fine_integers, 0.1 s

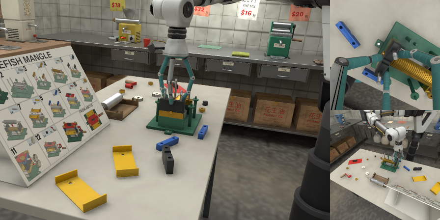R 359 -352 115, 1 4 -100, -50 -87 -3, 38, tips 0 -13 200, 26 19 199, -26 19 200. Base. Camera 628 553 413, -25 -91 -34, -97 24 6
35929,-35229,11523,-30016,7961,11,3817,0,-1263,20047,2575,1869,19940,-2586,1886,19966,0,0,0

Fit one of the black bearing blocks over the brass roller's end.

36202,-34230,14780,-29811,8678,15,6530,0,-3255,19997,4042,2315,19940,-4060,2331,19917,13,-1,0
